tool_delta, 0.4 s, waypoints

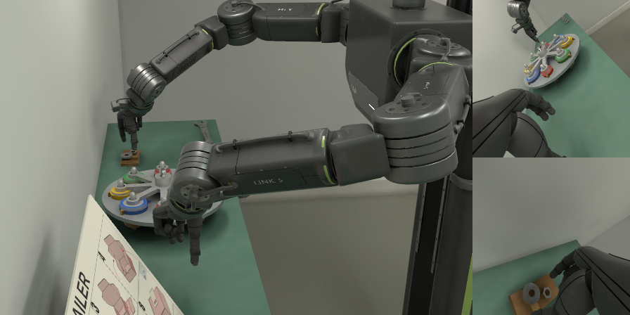R -266 583 1463, 0 100 0, -54 0 84, 33, tips 12 8 105, 12 71 106, 6 37 62, -8 33 56, -18 33 50. L -81 542 891, 0 100 0, 46 0 -89, 62, tips 13 -2 105, 20 -77 106, 5 -77 105, -9 -34 55, -18 -33 50. Base. Camera 1419, 0 39 92, 100 -1 0

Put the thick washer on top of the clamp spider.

R500500500500500500528t501481498i501518498m500500499r500500500l500500500 L500500500500500500501t500500500i500500500m500500500r500500499l500500499 B500500500
